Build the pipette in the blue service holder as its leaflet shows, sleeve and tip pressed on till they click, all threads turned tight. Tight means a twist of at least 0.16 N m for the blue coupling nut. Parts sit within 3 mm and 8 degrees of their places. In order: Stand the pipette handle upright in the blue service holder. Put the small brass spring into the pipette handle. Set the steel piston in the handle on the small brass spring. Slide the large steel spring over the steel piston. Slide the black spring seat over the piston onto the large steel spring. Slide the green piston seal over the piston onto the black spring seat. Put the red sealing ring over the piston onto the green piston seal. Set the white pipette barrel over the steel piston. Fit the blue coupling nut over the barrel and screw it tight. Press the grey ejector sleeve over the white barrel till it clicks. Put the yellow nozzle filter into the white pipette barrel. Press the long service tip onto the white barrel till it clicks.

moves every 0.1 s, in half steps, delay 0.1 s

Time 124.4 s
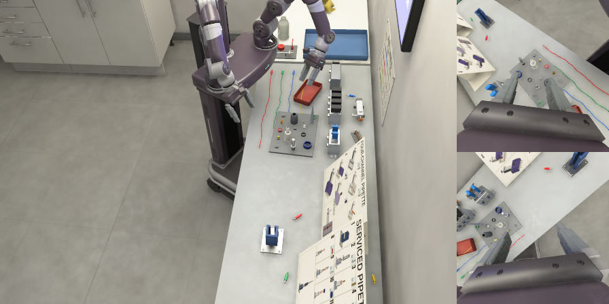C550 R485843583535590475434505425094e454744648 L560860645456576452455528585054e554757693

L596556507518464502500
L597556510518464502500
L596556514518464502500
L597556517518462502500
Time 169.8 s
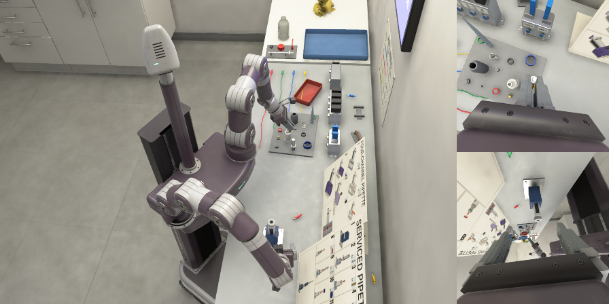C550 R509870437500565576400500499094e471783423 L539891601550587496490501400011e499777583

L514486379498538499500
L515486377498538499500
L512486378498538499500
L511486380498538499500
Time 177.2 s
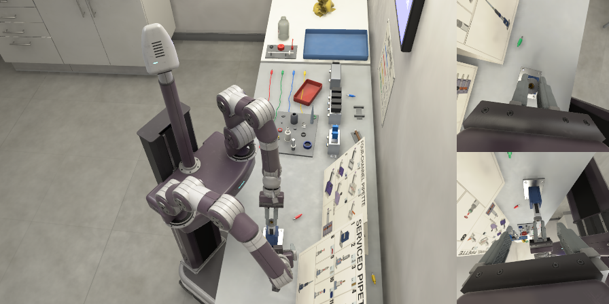C550 R509870437500565576400500499094e471783423 L506888472494587451401499511022e500770513

hold
L520496523500492500508
L546494546500482500500
L569494559500472500500
L580496564501466498500
L586498565501462498500
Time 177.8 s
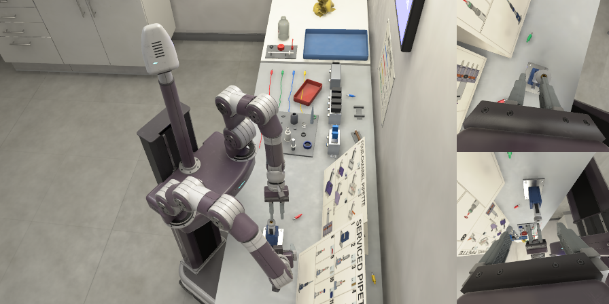C550 R509870437500565576400500500094e471783423 L514887479499587450400499499030e504769518

L585500567503462499500
L581502574503462499500
L576504580503462499500
L565504590504460498500
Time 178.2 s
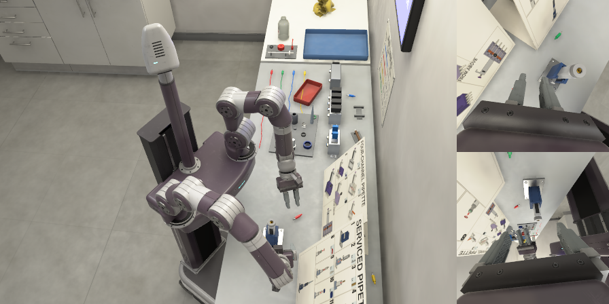C550 R509870437500565576400500500094e471783423 L532888493511587452403498474030e512769526

L552506595504460498500
L540508602503462499500
L529510604503462499500
L519512607503462499500
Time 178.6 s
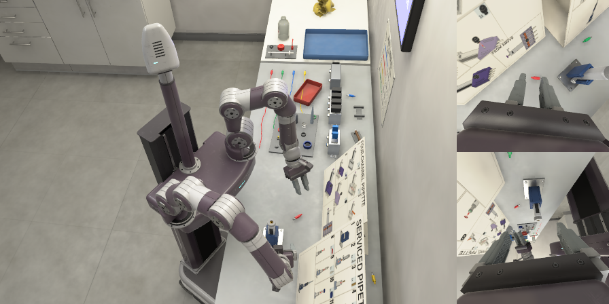C550 R509870437500565576400500500094e471783423 L543889512523588458414498449030e516771537

L512514607503462499500
L504514609503460499500
L498512610503460499500
L496512610504462501500
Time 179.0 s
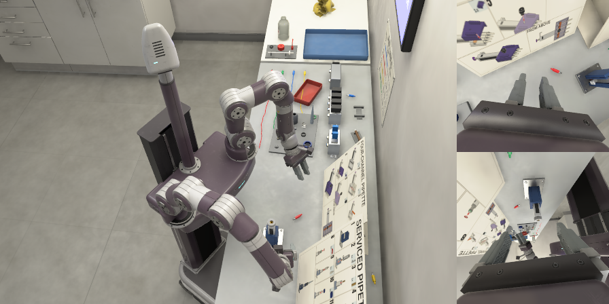C550 R509870437500565576400500499094e471783423 L546892534533588466431499428030e515773550

L496514610503462502500
L496514610503462502500
L494512609502462501500
L493512611503462499500
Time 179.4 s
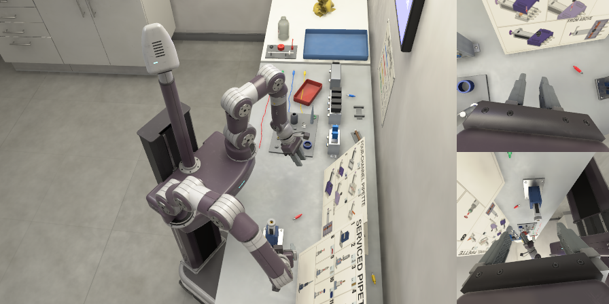C550 R509870437500565576400500499094e471783423 L545895557540588477452499412030e512776563

L493512611504460501500
L492512608503462502500
L493512604503464502500
L492510594502468501500
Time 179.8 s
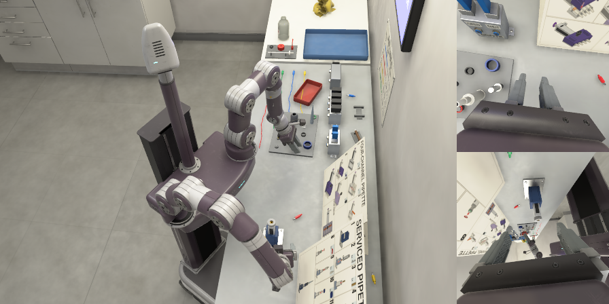C550 R509870437500565576400500499094e471783423 L544898579544589489477499403030e509779574

L493508582502470501500
L495508569502476501500
L495510554502482501500
L496512538502490501500
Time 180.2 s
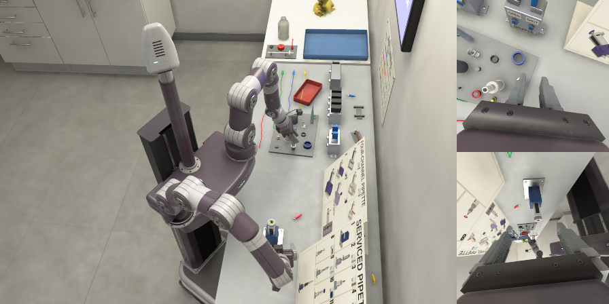C550 R509870437500565576400500499094e471783423 L543901596545589498497499400030e507782582

L496512524
L498508511
L498504503
L497502501
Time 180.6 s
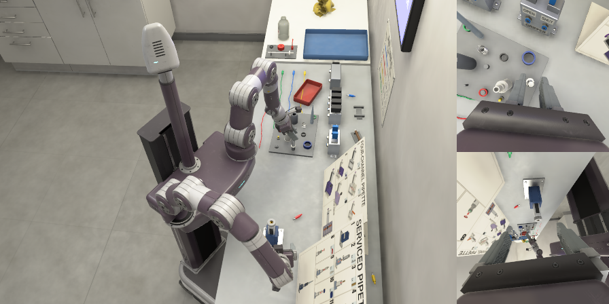C550 R509870437500565576400500499094e471783423 L542904601545590500501499400030e507785585

hold
L498500499
hold
L498498499
hold
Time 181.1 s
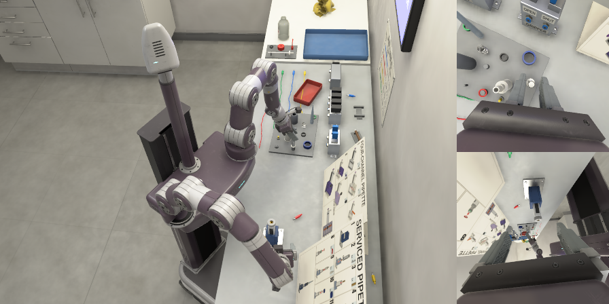C550 R509870437500565576400500499094e471783423 L542904601545590500502500400030e507786585

hold
hold
hold
L497496498
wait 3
L498514499
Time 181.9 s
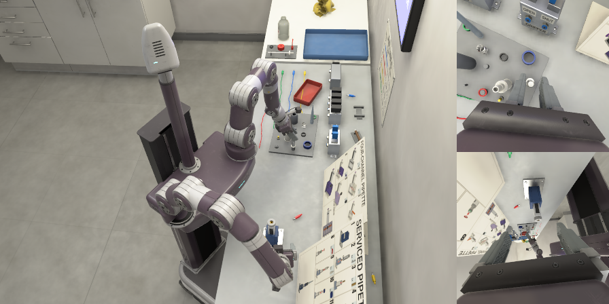C550 R509870437500565576400500499094e471783423 L542904601545590500502500400030e507785585

L498532499
L498540499
L499536502
L498528499
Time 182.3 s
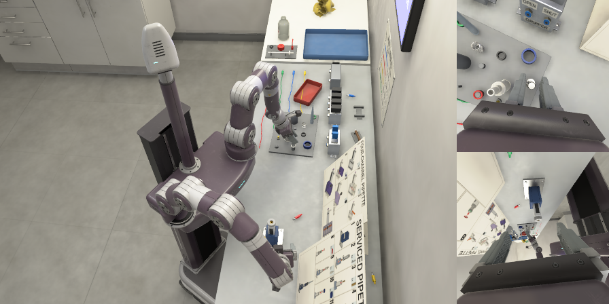C550 R509870437500565576400500499094e471783423 L543910601545590500501499400030e508790586

L497520498
L497510498
L497502501
hold
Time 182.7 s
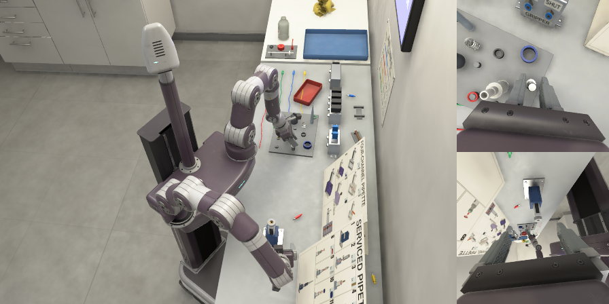C550 R509870437500565576400500499094e471783423 L543914601545589500501500400030e508795587

L497498501501500498481
Le510494517
Le514494519
L498498499
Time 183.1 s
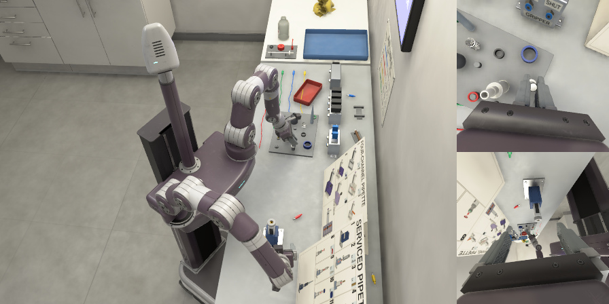C550 R509870437500565576400500499094e471783423 L542914601545589501501500400015e508795588

hold
L498498499500500500495
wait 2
L498462499
L497426498
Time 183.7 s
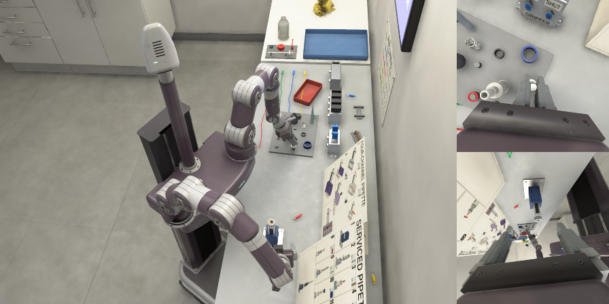C550 R509870437500565576400500499094e471783423 L543914601545589501501500400015e509795589

L497406493500508500500
L498406482500518500500
L497428454498530499500
L495456425497536501500
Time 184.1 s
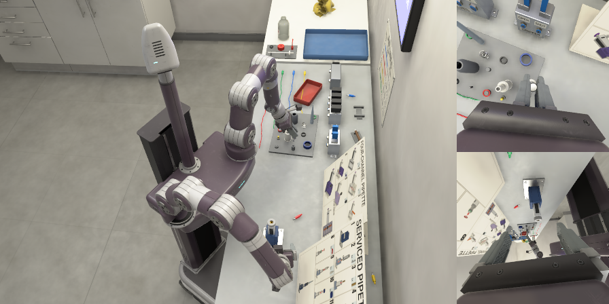C550 R509870437500565576400500499094e471783423 L542895599545589498494501400015e507779584

L495474407497540501500
L494480402498540499500
L494482402498540499500
L494482402498540499500
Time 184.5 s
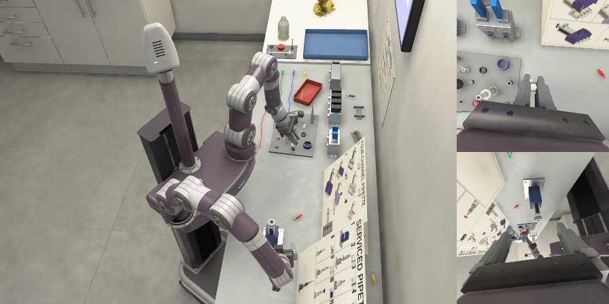C550 R509870437499565576400500499094e471783423 L542890580542589486467500406015e507772577

Re499500502 L492482401498542499500e516480462
L491482402498542499500
L491484402498540499500
L490484404498540499500
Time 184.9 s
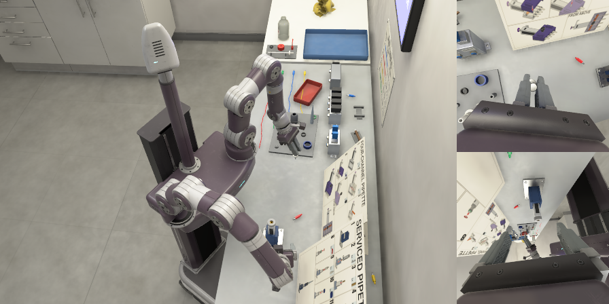C550 R509870437499565576400500499094e471783423 L541887560537589474442500419015e510768568

L490482404498540499500
L488482403499542502500
L488484403497542501500
L487484405498540499500
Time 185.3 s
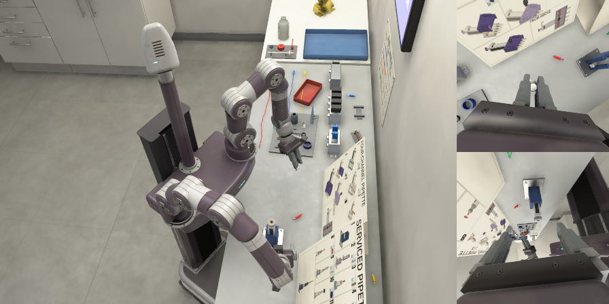C550 R509870437500565576400500499094e471783423 L540884540527590465421500439015e512764557

L483484407498540499500
L481482407498540499500
L475482408497540501500
L471482411497540501500
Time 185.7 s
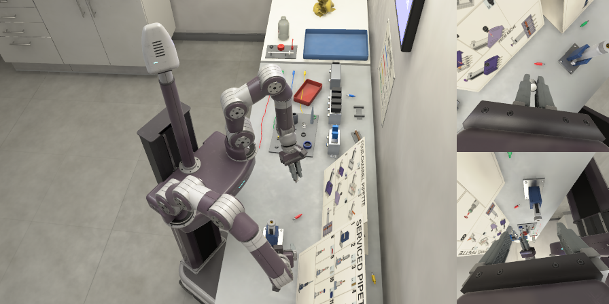C550 R509870437500565576400500499094e471783423 L537881521517590459407501463015e513762545

L466482412497540501500
L460482413498540499500
L452482417498540499500
L447482421497540501500
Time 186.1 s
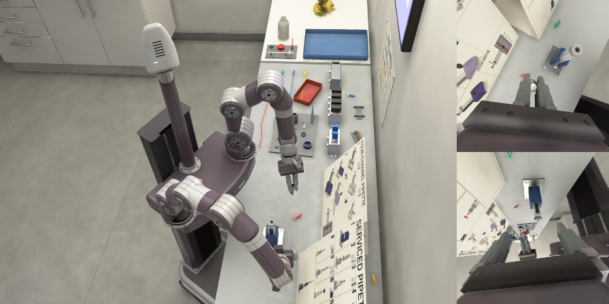C550 R509870437500565576400500499094e471783423 L530877503505590456401501490015e511759533

L441482426497540501500
L436482430497540501500
L434482436497538501500
L437484443499536502500
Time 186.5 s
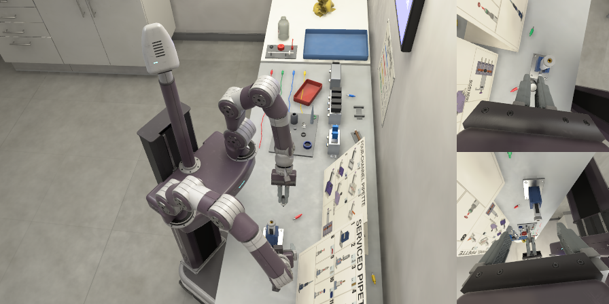C550 R509870437500565576400500499094e471783423 L518874487493589456402501518015e506756524

L449490451499532502500
L459494460499524502500
L470500473497514501500
L481504482
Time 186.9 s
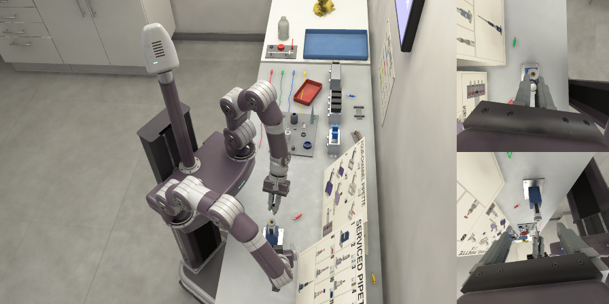C550 R509870437500565576400500499094e471783423 L508873478484589458407500536015e502755518

L488506492
L495504497
L500504500500500500500
L499504502
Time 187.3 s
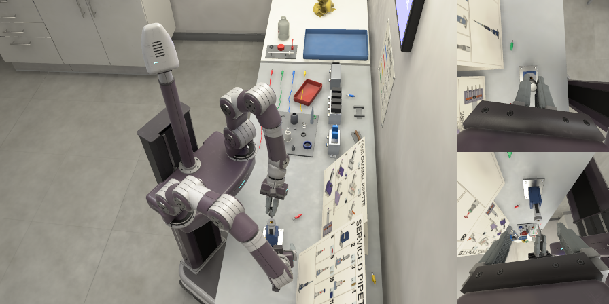C550 R509870437500565576400500499094e471783423 L506874476483589458407501538015e501756516

hold
L499500502
L499500502
hold
hold
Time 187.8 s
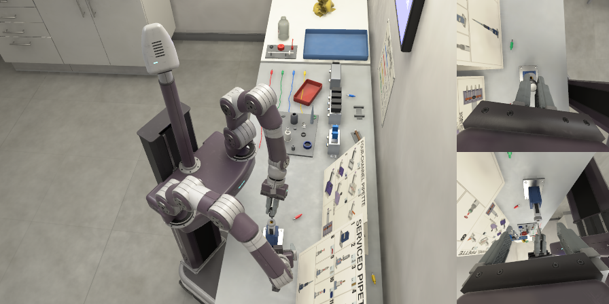C550 R509870437500565576400500499094e471783423 L506875476483589458407500538015e502757515

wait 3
L498500503
hold
hold
L499498502
hold
hold
L498498496
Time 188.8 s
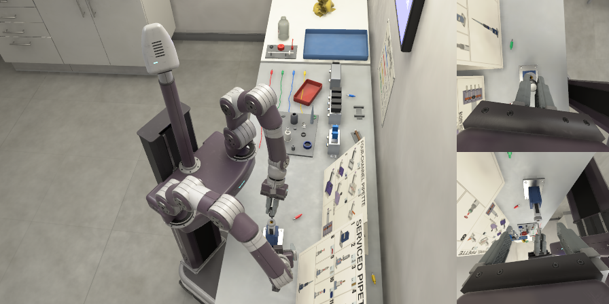C550 R509870437500565576400500499094e471783423 L506875476483589458407500538015e502757515

L497500493
L497500491
L495500489
L497500491
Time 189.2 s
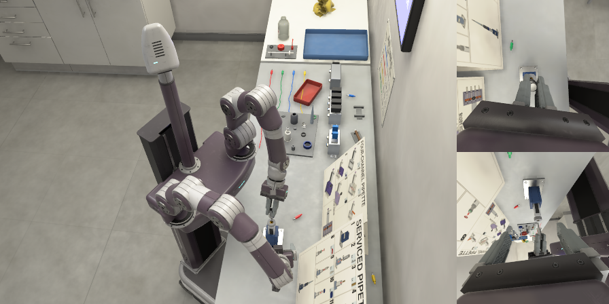C550 R509870437500565576400500499094e471783423 L506875475483589458407500538015e502757515

L497500493
L498500496
L497500498
L497500501
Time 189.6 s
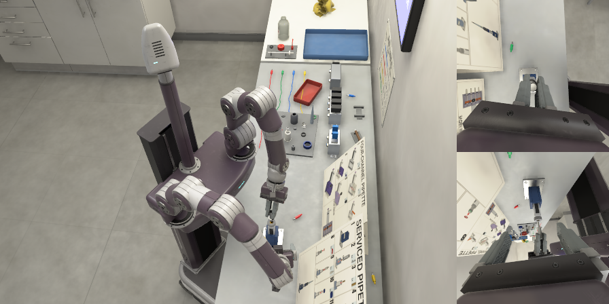C550 R509870437500565576400500499094e471783423 L506875473483589458407500538015e502758513

L499500502
L499504502
L499508502
L499512502
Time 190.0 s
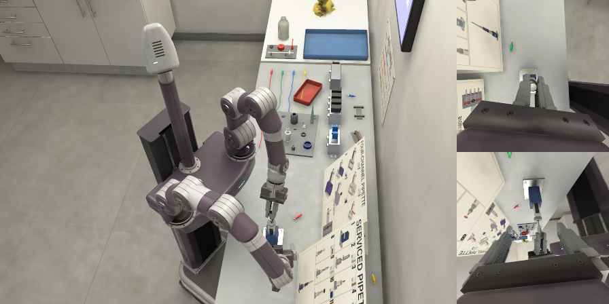C550 R509870437500565576400500499094e471783423 L506876473483589458407500538015e502758513

L499514502501500498500
L498518503
L498522503
L499522502
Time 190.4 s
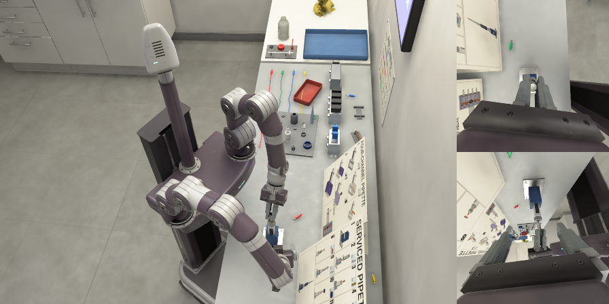C550 R509870437500565576400500499094e471783423 L506880473483589458407501538015e503761512

L499516502
L499508502
hold
hold
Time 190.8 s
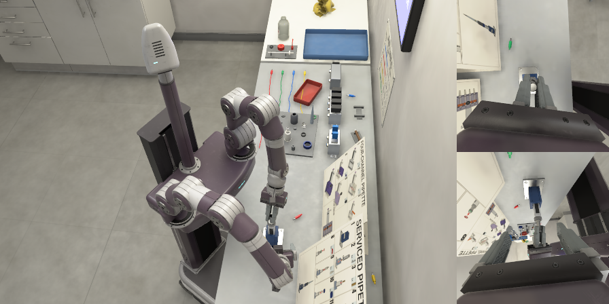C550 R509870437500565576400500499094e471783423 L506883473483589458407501538015e504764510

hold
hold
L497498501500500500511
hold
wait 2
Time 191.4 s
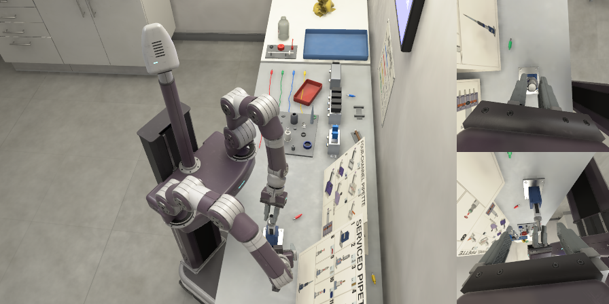C550 R509870437500565576400500499094e471783423 L506883473484589458407501538026e504764510

hold
hold
L511482529500500500511
L525468560500498500500
L534480586500486500500
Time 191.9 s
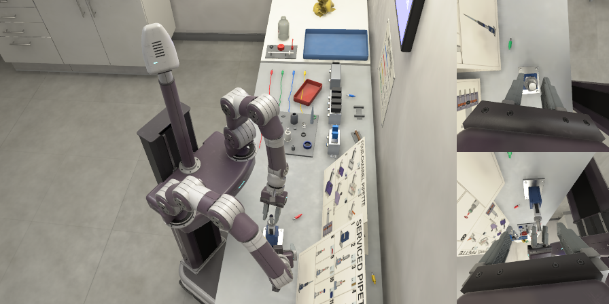C550 R509870437500565576400500499094e471783423 L506882474484589458407501538037e504763512

Re499502502 L542504596502472501500e531498557
L546520603503464499500e536512558
L547526602504462501500
L547526602506460499500
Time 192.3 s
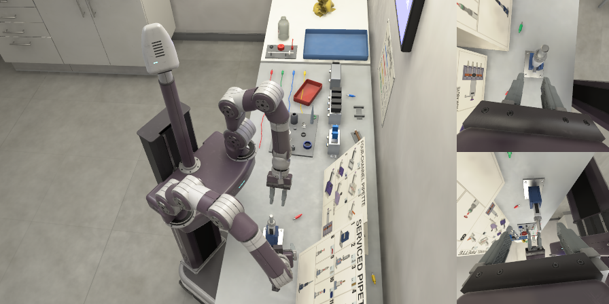C550 R509870437500565576400500500094e471783424 L515881493490589456403500522037e510761524

L549526603506460499500
L548526605506462499500
L548526605504462501500
L548524605504460501500
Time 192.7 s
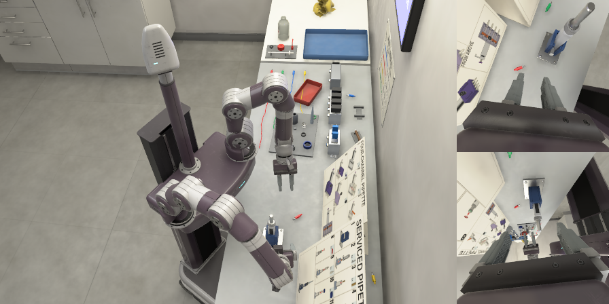C550 R509870437500565576400500500094e471783424 L525887514502590457400500495037e516766539

L546524603506460499500
L544524607506460499500
L543524608504460501500
L540522609504460501500
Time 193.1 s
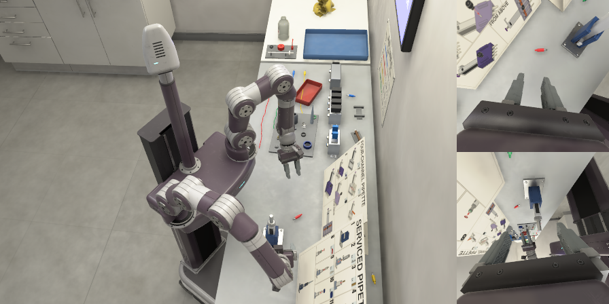C550 R509870437500565576400500499094e471783424 L535892536513591461405500467037e520771556

L537524609504460501500
L534524610504460501500
L533524612505460503500
L530522612505460503500
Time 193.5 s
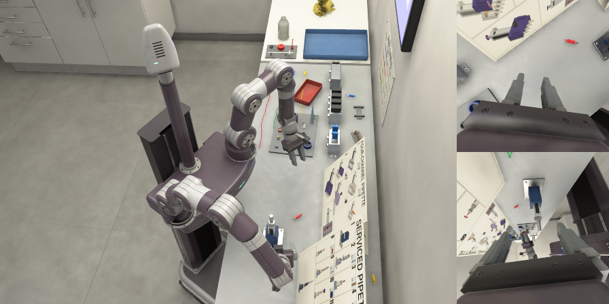C550 R509870437500565576400500499094e471783424 L543897558522592467418499442037e521776570

L529524614504460501500
L527524614504460501500
L524524615503460502500
L521522615503460502500
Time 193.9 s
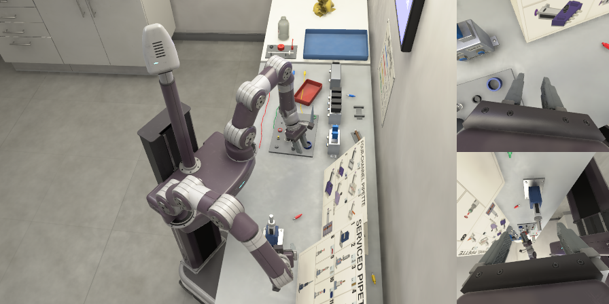C550 R509870437500565576400500499094e471783424 L550903581529593476437499422037e521782583

L519522614503462502500
L519522614503462502500
L519522614503460502500
L518522613503460502500
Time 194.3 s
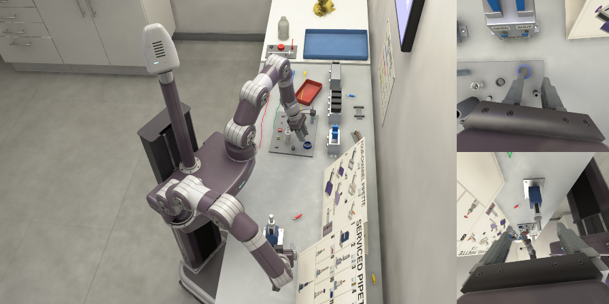C550 R509870437500565576400500500094e471783423 L554908604532594485461499408037e521788593

L517522610503462502500
L515518599503466499500
L514516587503470499500
L511514570502474501500
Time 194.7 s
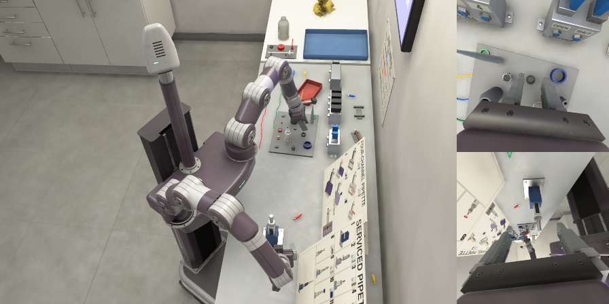C550 R509870437500565576400500500094e471783423 L558913626533594495486499401037e520797601

L510514557502480501500
L506514541502488501500
L502514526
L501510513
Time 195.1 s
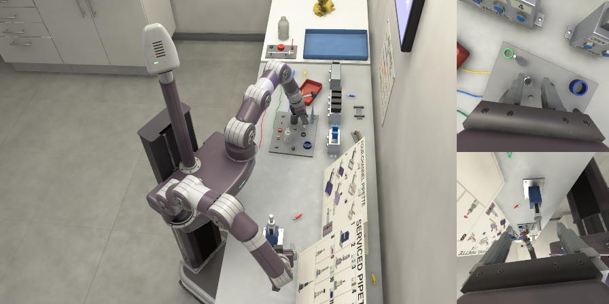C550 R509870437500565576400500500094e471783423 L560916638533594499500499400037e520804604

L498506503
L498502499
hold
L498500499
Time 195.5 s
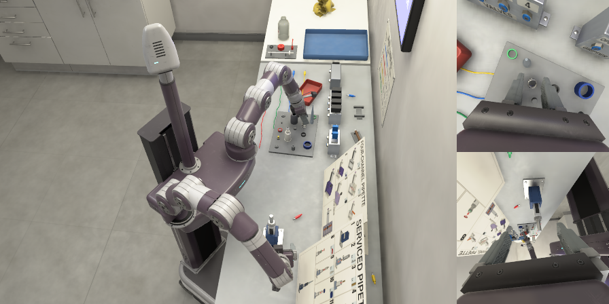C550 R509870437500565576400500499094e471783423 L560918640533594500501500400037e520807605

hold
hold
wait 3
L497496498
L498496496
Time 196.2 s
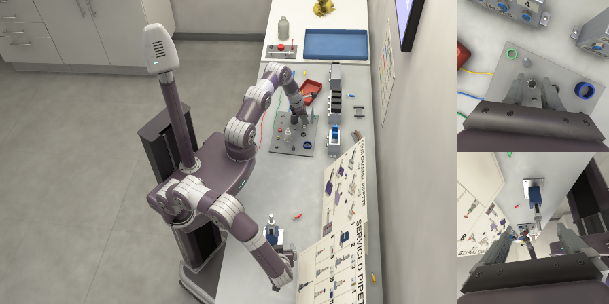C550 R509870437500565576400500499094e471783423 L560918640533594500501500400037e520807605

hold
L498498499
hold
L497500501
L498510499
L497520498
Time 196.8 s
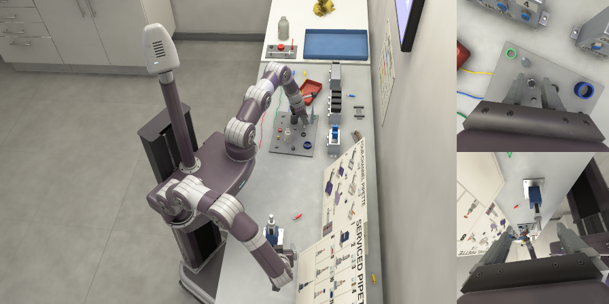C550 R509870437500565576400500499094e471783423 L560918640533595500501500400037e520807605

L497526498
L498524499
L498520499
L498514499
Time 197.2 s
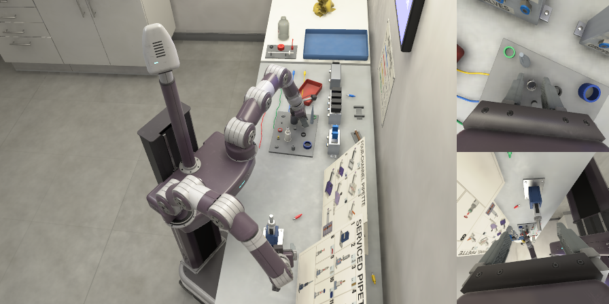C550 R509870437500565576400500499094e471783423 L560923640533595500501500400037e520811606

hold
hold
L498498499
L498498499501500498483
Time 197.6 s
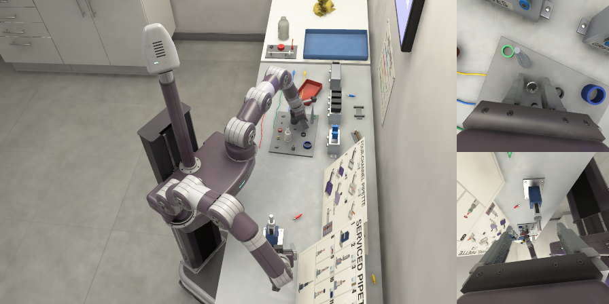C550 R509870437500565576400500499094e471783423 L560925640533595500501500400037e521813606

hold
L497498501500500500500
hold
L498498499500500500497
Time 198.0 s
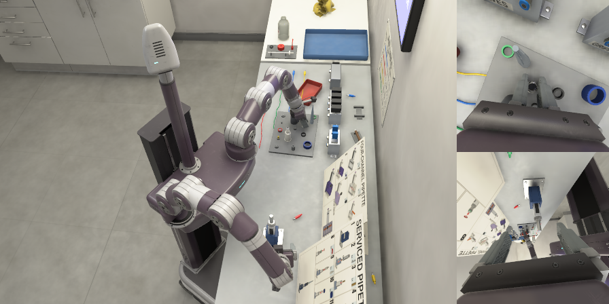C550 R509870437500565576400500499094e471783423 L560925640533594500501500400022e520813606

hold
hold
L497462498500502500500
L496430492500506500500
L491420467500518500500
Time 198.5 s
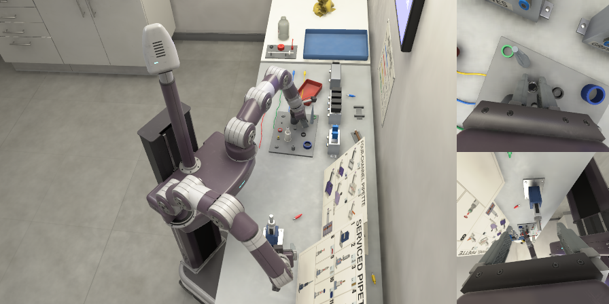C550 R509870437500565576400500499094e471784423 L560923639533594500500500400022e520811606

L485438432500532500500
L482454408500538500500
L480466397498540499500
L478472393497540501500
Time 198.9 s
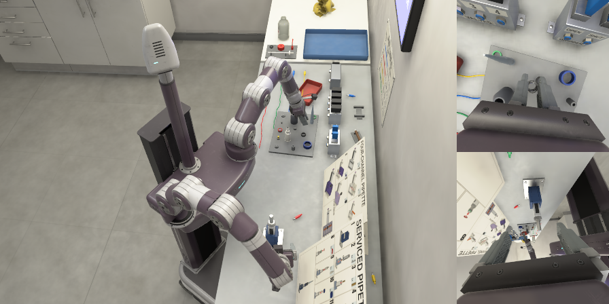C550 R509870437500565576400500499094e471784423 L558910628532594495482501402022e520796601

L476474392497540501500
L476474392498540499500
L475472391498542499500
L475472391499542502500
